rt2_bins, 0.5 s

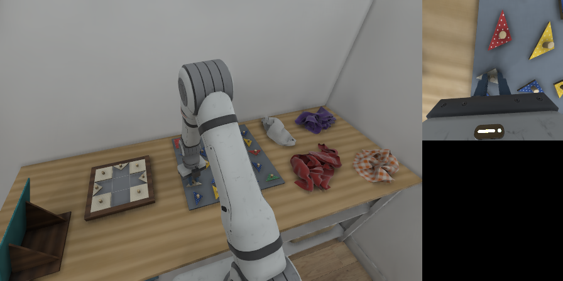R 537 47 828, 1 0 -100, 28 -96 0, 22. Base. Camera 3 126 1577, 70 -21 -68, -29 -96 0

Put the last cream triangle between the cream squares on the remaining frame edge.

0 128 128 128 128 128 126 255 128 128 128
